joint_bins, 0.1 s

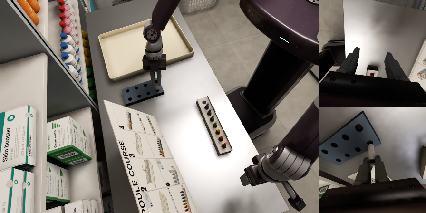R joints 0 51 32 56 32 34 -85, 594 -126 96, 19 29 -94, -86 51 -1, 15. L joints 24 50 22 66 0 42 -128, 512 390 122, 0 1 -100, 97 -24 0, 62. Torso joints 801. Base. Camera 772 361 794, -16 -46 -87, -87 48 -9

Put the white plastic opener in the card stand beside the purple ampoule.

124 115 131 138 129 128 130 33 128 128 128 128 128 128 128 168 128 128 128 128
